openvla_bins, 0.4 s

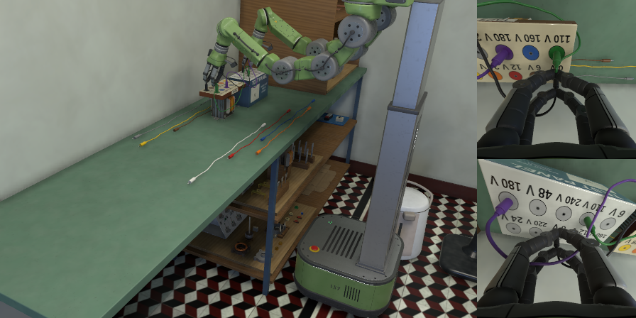R 45 -480 2240, -34 81 48, -22 43 -88, 0, tips 18 -1 146, 18 7 149, -18 5 147, -18 -5 147. L -123 -342 1949, -31 78 55, -46 38 -80, 0, tips 18 2 145, 18 -6 147, -18 -5 147, -18 4 147. Base. Camera 742, 3 -90 -44

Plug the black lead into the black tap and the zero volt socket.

128 130 129 128 128 128 1 128 128 128 128 128 128 128 128 128 128 128 128 128 131 128 128 128 128 0 128 128 128 128 128 128 128 128 129 128 128 128 128 128 128
